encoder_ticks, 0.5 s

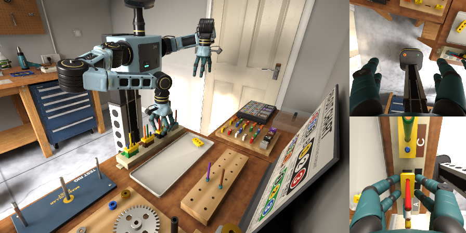R joints 73 75 -86 130 -101 84 65, 360 -268 64, -1 -1 -100, -99 17 1, 29, tips 19 -23 130, 19 22 130, -19 21 130, -19 -23 130. L joints 103 31 -82 105 -75 101 -13, 408 68 261, 0 0 -100, 0 -100 0, 112, tips 19 66 131, 19 -66 131, -19 -66 131, -19 66 131. Torso joints 747. Base. Camera 738 -850 482, -42 78 -46, 88 48 2
2876,2907,1069,3523,894,3001,2782,29,19,-23,130,19,22,130,-19,21,130,-19,-23,130,3221,2398,1120,3248,1196,3202,1901,112,19,66,131,19,-66,131,-19,-66,131,-19,66,131,747,0,0,2048

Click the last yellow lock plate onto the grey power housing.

2878,2908,1071,3525,896,3003,2782,36,19,-26,131,19,25,130,-19,26,131,-19,-26,131,3221,2398,1120,3250,1196,3201,1902,112,19,66,131,19,-66,131,-19,-66,131,-19,66,131,747,0,0,2048
